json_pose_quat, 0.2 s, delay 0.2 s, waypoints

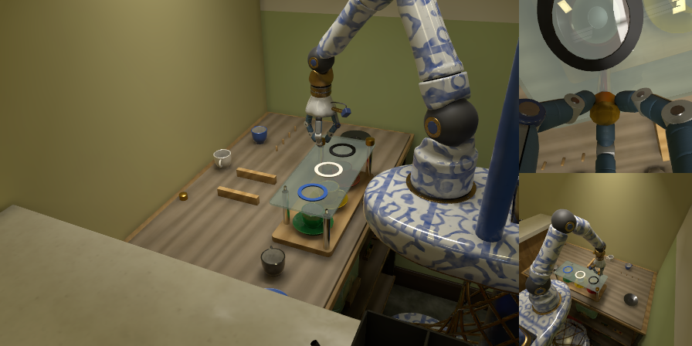R 428 -157 163, 0 0 -100, 74 68 0, 20, tips 0 -19 145, 15 9 145, -16 9 145. Base. Camera -21 1014 839, 42 -74 -53, -89 -46 -7
{"arm": {"position": [0.428, -0.157, 0.163], "rotation": [0.001, 0.402, 0.916, 0.002], "gripper": 0.020, "thumb": [0.000, -0.019, 0.145], "index": [0.015, 0.009, 0.145], "middle": [-0.016, 0.009, 0.145]}, "base": [0.000, 0.000, 0.000]}

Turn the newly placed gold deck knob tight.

{"arm": {"position": [0.428, -0.157, 0.164], "rotation": [0.002, 0.766, 0.643, 0.001], "gripper": 0.006, "thumb": [0.000, -0.007, 0.140], "index": [0.000, 0.000, 0.136], "middle": [-0.003, 0.001, 0.138]}}
